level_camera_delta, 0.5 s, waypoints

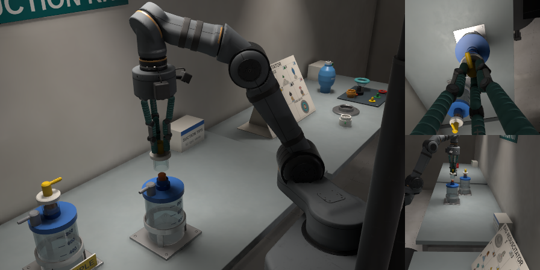R -115 455 914, 1 100 0, 99 -1 -16, 19. Camera 740, -1 42 91, 100 2 0

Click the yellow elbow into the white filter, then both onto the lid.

R502514501500504500481
